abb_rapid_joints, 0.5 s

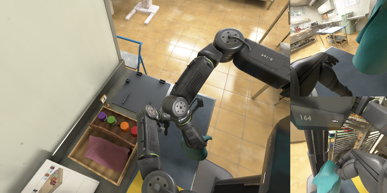R joints 94 19 -105 102 138 -76 -53, 301 -3 264, -36 -34 -87, -68 73 0, 0, tips 14 40 101, 17 50 105, 3 46 104, -11 43 102, -23 45 92. L joints 70 10 -95 63 121 -74 -58, 426 -46 121, -40 14 -91, 34 94 0, 81, tips 13 8 104, 18 -87 105, 3 -87 105, -10 -87 102, -23 -86 87. Torso joints 891. Base. Camera 391 239 857, 29 -44 -85, -86 -51 -3
T_ROB_R: MoveAbsJ [93.8,18.9,-105.0,101.9,138.2,-75.9,-52.6], vmax, fine, tool0;
T_ROB_R: g_MoveTo 0.0;
T_ROB_R: Set_thumb [14.1,39.5,100.9];
T_ROB_R: Set_index [16.8,50.2,105.4];
T_ROB_R: Set_middle [3.1,45.7,104.3];
T_ROB_R: Set_ring [-10.5,43.4,102.2];
T_ROB_R: Set_little [-23.2,44.7,91.9];
T_ROB_L: MoveAbsJ [69.9,9.6,-94.6,63.0,121.1,-73.5,-58.3], vmax, fine, tool0;
T_ROB_L: g_MoveTo 80.6;
T_ROB_L: Set_thumb [12.7,8.2,103.7];
T_ROB_L: Set_index [18.1,-87.0,104.8];
T_ROB_L: Set_middle [3.3,-87.0,105.2];
T_ROB_L: Set_ring [-10.4,-87.4,102.1];
T_ROB_L: Set_little [-23.3,-86.4,86.5];
Set_torso [891.3];
Set_base [0.0,0.0,0.0];

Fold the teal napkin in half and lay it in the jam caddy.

T_ROB_R: MoveAbsJ [96.0,12.9,-107.7,99.0,141.0,-77.5,-57.9], vmax, fine, tool0;
T_ROB_R: Set_thumb [14.2,46.9,97.7];
T_ROB_R: Set_index [17.0,39.8,102.1];
T_ROB_R: Set_middle [3.3,43.9,103.5];
T_ROB_R: Set_ring [-10.6,44.0,102.2];
T_ROB_R: Set_little [-23.0,45.2,91.9];
T_ROB_L: MoveAbsJ [71.0,7.0,-97.3,61.7,122.5,-74.1,-61.9], vmax, fine, tool0;
T_ROB_L: Set_thumb [12.6,10.3,103.6];
T_ROB_L: Set_index [17.9,-89.1,104.5];
T_ROB_L: Set_middle [3.3,-89.3,105.2];
T_ROB_L: Set_ring [-10.5,-90.4,102.1];
T_ROB_L: Set_little [-23.3,-88.5,85.6];
Set_base [0.1,-0.1,0.0];
